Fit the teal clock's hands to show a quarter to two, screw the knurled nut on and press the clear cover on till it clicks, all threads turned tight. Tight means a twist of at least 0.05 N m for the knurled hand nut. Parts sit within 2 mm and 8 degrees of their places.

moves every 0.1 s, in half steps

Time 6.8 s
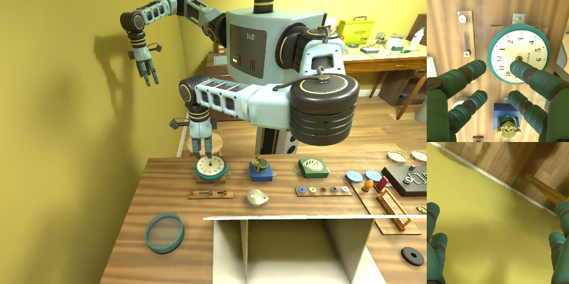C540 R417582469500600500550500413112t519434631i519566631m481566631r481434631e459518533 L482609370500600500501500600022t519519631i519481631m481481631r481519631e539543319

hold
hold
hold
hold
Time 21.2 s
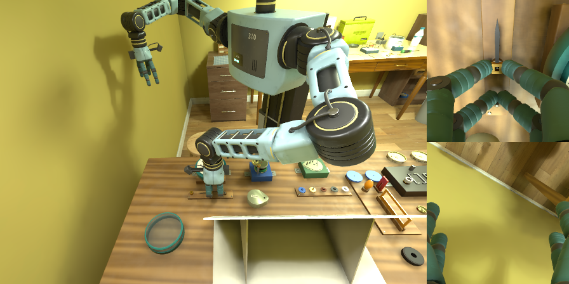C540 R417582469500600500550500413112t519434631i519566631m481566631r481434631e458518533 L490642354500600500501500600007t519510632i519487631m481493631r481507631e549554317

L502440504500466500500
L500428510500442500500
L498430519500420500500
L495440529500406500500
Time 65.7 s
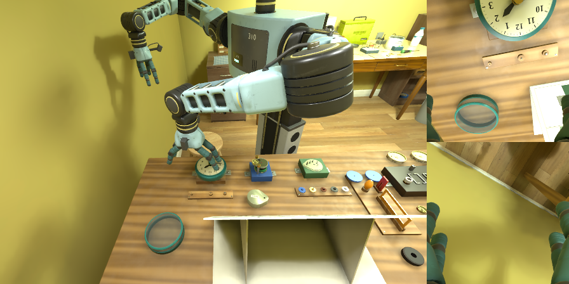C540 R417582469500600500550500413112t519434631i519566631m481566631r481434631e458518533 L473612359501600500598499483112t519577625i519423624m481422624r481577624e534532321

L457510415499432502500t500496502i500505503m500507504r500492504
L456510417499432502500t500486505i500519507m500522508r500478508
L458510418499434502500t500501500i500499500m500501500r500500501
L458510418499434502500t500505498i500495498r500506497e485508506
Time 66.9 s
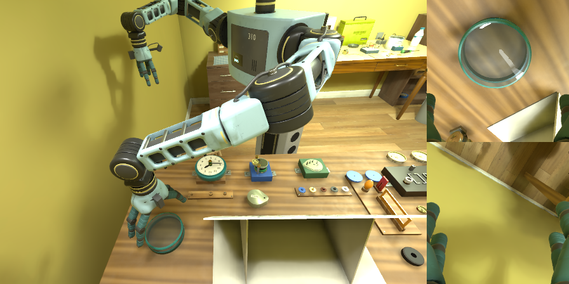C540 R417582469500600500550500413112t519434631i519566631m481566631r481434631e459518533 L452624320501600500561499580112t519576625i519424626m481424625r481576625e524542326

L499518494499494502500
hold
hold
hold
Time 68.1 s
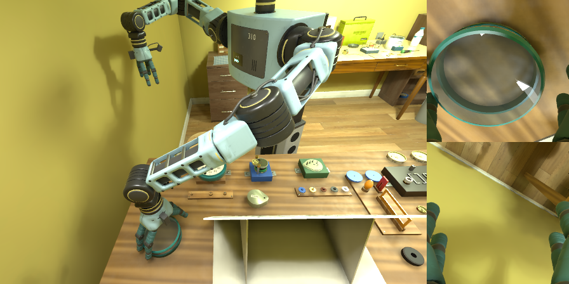C540 R417582469500600500550500413112t519434631i519566631m481566631r481434631e459518533 L451642319500600500559500580112t519574627i519426626m481426627r481573627e519553331

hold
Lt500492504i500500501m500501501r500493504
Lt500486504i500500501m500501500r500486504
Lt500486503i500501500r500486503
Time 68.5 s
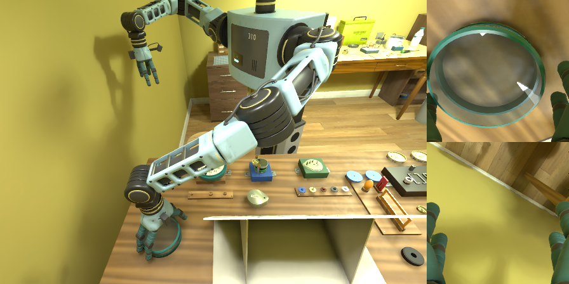C540 R417582469500600500550500413112t519434631i519566631m481566631r481434631e459518533 L451642319500600500559500580112t519564631i519424626m481426627r481565631e519553331

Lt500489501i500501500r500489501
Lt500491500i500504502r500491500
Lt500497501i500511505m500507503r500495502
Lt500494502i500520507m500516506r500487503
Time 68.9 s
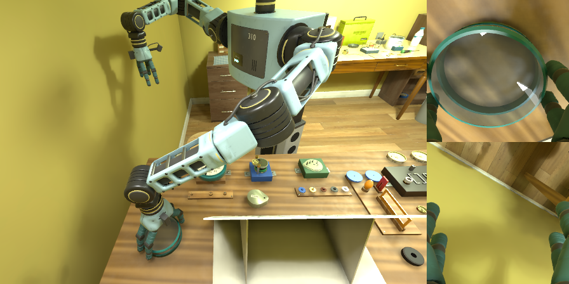C540 R417582469500600500550500413112t519434631i519566631m481566631r481434631e459518533 L451642319500600500559500580110t519554632i519428628m481429628r481554632e519553331

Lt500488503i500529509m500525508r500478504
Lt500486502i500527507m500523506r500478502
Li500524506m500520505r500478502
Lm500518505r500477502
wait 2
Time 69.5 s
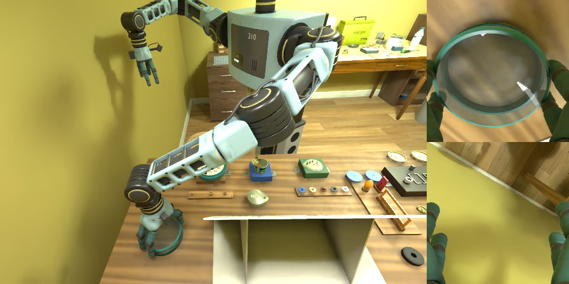C540 R417582469500600500550500413112t519434631i519566631m481566631r481434631e459518533 L451642319500600500559500580104t519554632i519433630m481434630r481553633e519553331

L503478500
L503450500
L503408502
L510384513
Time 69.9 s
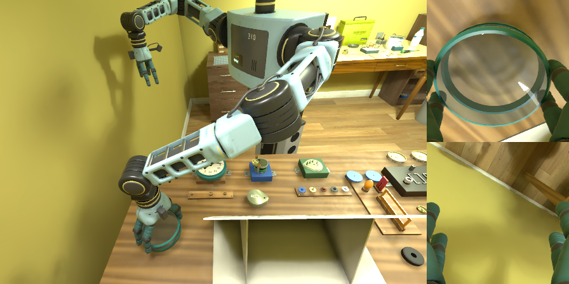C540 R417582469500600500550500413112t519434631i519566631m481566631r481434631e459518533 L451632319500600500559500580104t519554632i519433630m481434630r481553633e521549329

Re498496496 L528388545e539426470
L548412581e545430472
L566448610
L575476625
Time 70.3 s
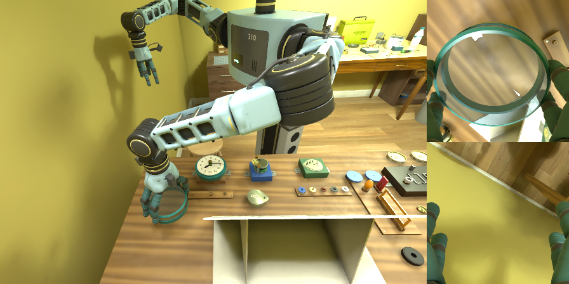C540 R417582469500600500550500413112t519434631i519566631m481566631r481434631e459518533 L459618334499600499559501580104t519554632i519433630m481434630r481553633e529537323

L578494633
L579498636
L580500637
L580500637
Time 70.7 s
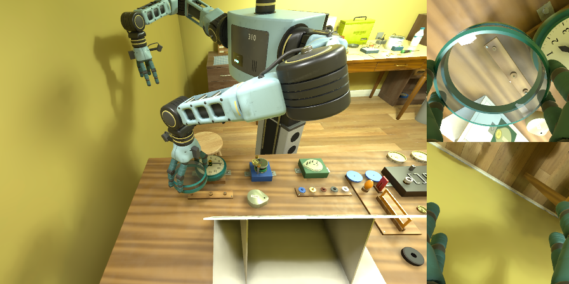C540 R417582469500600500550500413112t519434631i519566631m481566631r481434631e459518533 L472618357500600499559501580104t519554632i519433630m481434630r481553633e533533321

L578502633e479490511
L572506623e465494518
L555522595
L537534563
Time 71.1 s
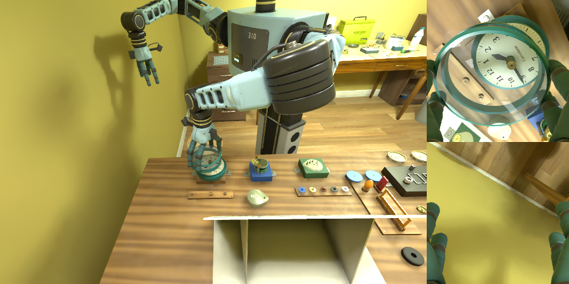C540 R417582469500600500550500413112t519434631i519566631m481566631r481434631e458517533 L483620377500600499559501580104t519554632i519433630m481434630r481553633e529532324

L521530532
Lt499486502i500522506m500517504
hold
hold
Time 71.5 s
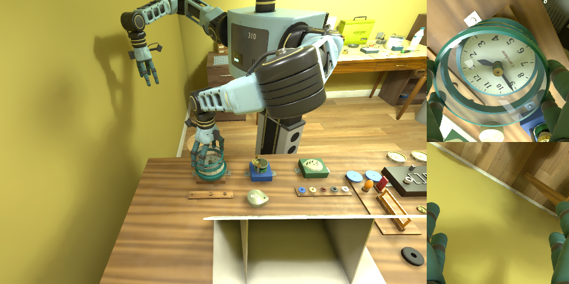C540 R417582469500600500550500413112t519434631i519566631m481566631r481434631e458517533 L485623380500600500559500580104t519553633i519433630m481434630r481553634e526534325

hold
L506508502
L509516502
L512522504
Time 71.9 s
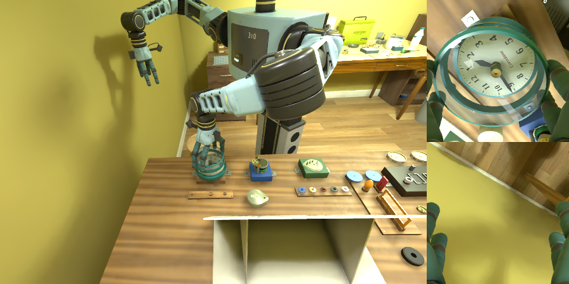C540 R417582469500600500550500413112t519434631i519566631m481566631r481434631e458517533 L486625380500600500559500580104t519553633i519432630m481434630r481552634e526535325

L512522504
L509522502
L507524501
L504524501
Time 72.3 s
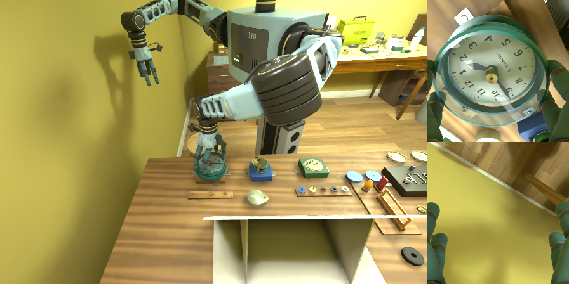C540 R417582469500600500550500413112t519434631i519566631m481566631r481434631e458517533 L487629381500600500559500580104t519553633i519432630m481434630r481552634e525537325

L503522500
L503514500
Li500524506
hold
hold
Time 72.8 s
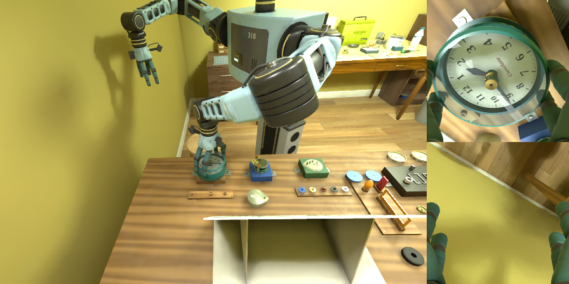C540 R417582469500600500550500413112t519434631i519566631m481566631r481434631e458517533 L487631381500600500559500580105t519553633i519432630m481434630r481552634e525539326

hold
L504510498
L504514498
L504518498
L504522498
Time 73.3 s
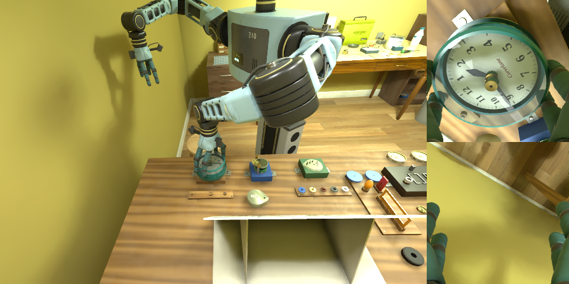C540 R417582469500600500550500413112t519434631i519566631m481566631r481434631e458517533 L486632381500600500559500580105t519553633i519432629m481433629r481552634e524539326

L506522499t500488501i500526506m500522505
L507524498
L505522497500500500500
hold
L507510498
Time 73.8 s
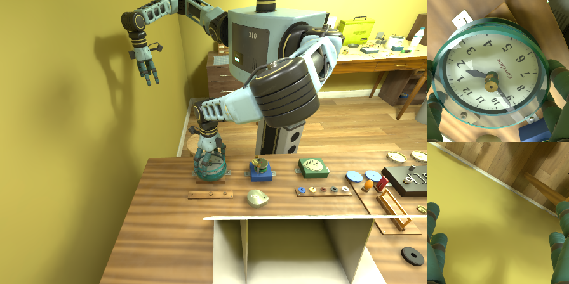C540 R417582469500600500550500413112t519434631i519566631m481566631r481434631e458517532 L486632381499600500560500580105t519553632i519432629m481434629r481552634e524539326

L507502498
L506500499
hold
hold
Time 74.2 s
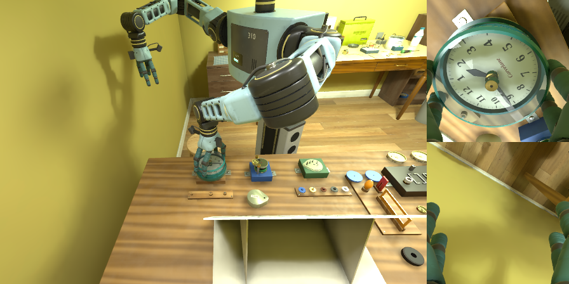C540 R417582469500600500550500413112t519434631i519566631m481566631r481434631e458517532 L486632381500600500560500580104t519553632i519432629m481434629r481552634e525539326

hold
hold
L506498499
L506496499
hold
L506496499
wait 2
L506498499t500494501i500512504m500510503r500489501
L506500499t500499500i500499500m500499500r500499500
Lt500502500i500498500m500498500r500502500
L506496499t500502500
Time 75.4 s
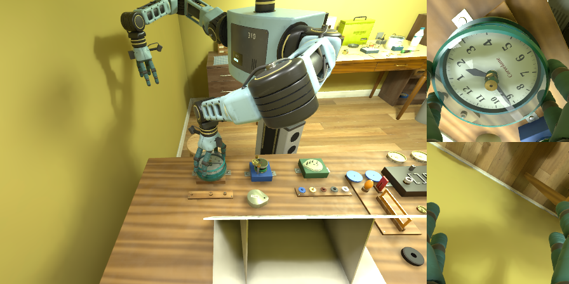C540 R417582469500600500550500413112t519434631i519566631m481566631r481434631e459517533 L487632381500600500560500580109t520554632i519429629m481431629r481554633e525539326

L504478498t500504500i500498499m500498500r500504501
L503454500t500514497i500492495m500492496r500513497
L503424500t499515496m500493496r500515495e518456494
L503406500t499512496i500499499m500498499r500513495e525448491
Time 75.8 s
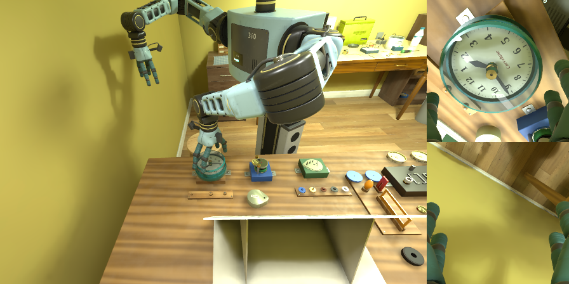C540 R417582469500600500550500413112t519434631i519566631m481566631r481434631e458517533 L487625381500600500559500580112t519567630i519423625m481426626r481564632e527535325

L503404500i500504502r500508496e526448493
L503416500
L503446500
L503474500r500501499
